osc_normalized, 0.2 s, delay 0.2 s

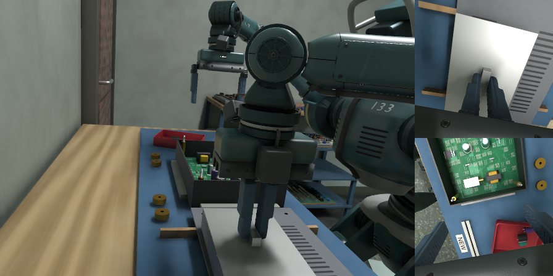R 452 -120 177, -1 8 -100, 100 0 -1, 110. L 501 318 76, -1 0 -100, -100 5 1, 11. Base. Camera 648 643 272, -22 -94 -24, -97 20 10

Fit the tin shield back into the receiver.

[0.000, 0.000, 0.000, 0.000, 0.000, 0.000, -1.00, -0.018, -0.096, 0.132, 0.000, 0.000, 0.000, 0.99, 0.000, 0.000, 0.000]
